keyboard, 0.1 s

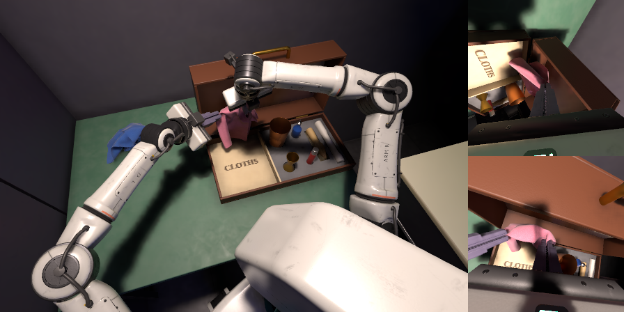R 40 585 546, 4 91 42, 92 -20 35, 3. L -62 585 514, 46 53 72, -59 -42 69, 3. Base. Camera 1584, 0 85 53, 100 1 0

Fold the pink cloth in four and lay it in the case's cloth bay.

R> d2 f8 s7 x2 L> d2 f9 s7 x3
